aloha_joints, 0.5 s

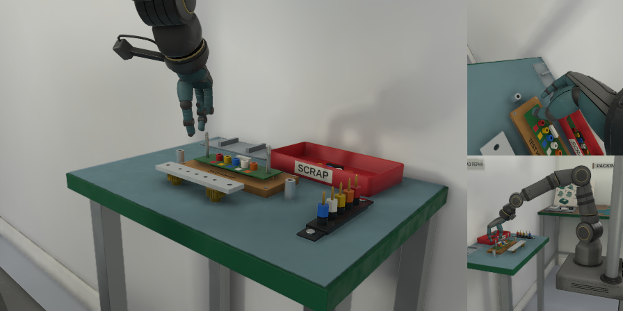R joints 24 6 45 112 -7 26 5, 485 163 71, 0 1 -100, 94 34 1, 14, tips 13 21 105, 13 58 105, 5 36 62. Torso joints 386. Base. Camera 39 -319 206, 72 64 -27, 67 -74 0
[0.424, 0.106, 0.785, 1.953, -0.125, 0.462, 0.081, 0.17, 0.013, 0.021, 0.105, 0.013, 0.058, 0.105, 0.005, 0.036, 0.062, 0.386, 0.000, 0.000, 0.000]

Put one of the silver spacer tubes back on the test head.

[0.463, 0.218, 0.906, 1.948, -0.220, 0.424, 0.039, 0.17, 0.013, 0.021, 0.105, 0.013, 0.058, 0.106, 0.005, 0.036, 0.062, 0.386, 0.000, 0.000, 0.000]
